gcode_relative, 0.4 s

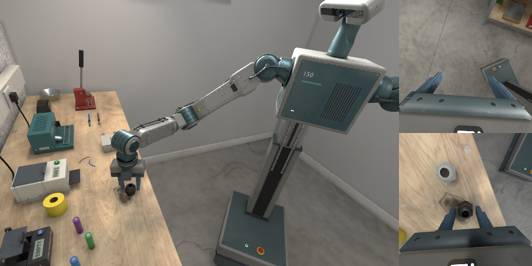R 547 -614 36, 0 0 -100, -40 92 0, 47. L 421 387 265, 25 -8 -97, -50 -86 -6, 110. Camera 989 -265 644, -82 -20 -53, -31 94 12

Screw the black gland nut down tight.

T1 G91 G1 X0.0 Y0.0 Z0.0 A0.0 B-0.1 C0.4 S24.3
